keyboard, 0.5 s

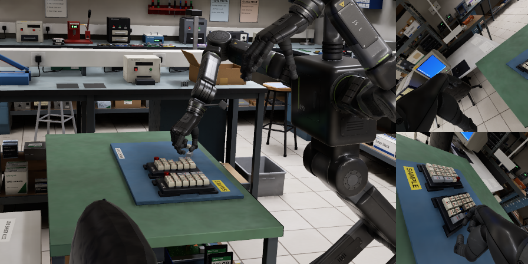R -16 540 1786, 3 100 2, -66 4 -75, 12, tips 17 28 107, 18 66 108, 7 44 74, -10 40 66, -21 39 60. L 167 177 1223, 0 100 0, 96 0 27, 96, tips 15 12 123, 21 -106 124, 4 -106 125, -13 -107 122, -28 -104 102. Base. Camera 589, 1 25 97, 100 -4 0

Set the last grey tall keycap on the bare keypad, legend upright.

R> d2 f2 w22 k1 q25 j1 L> s1
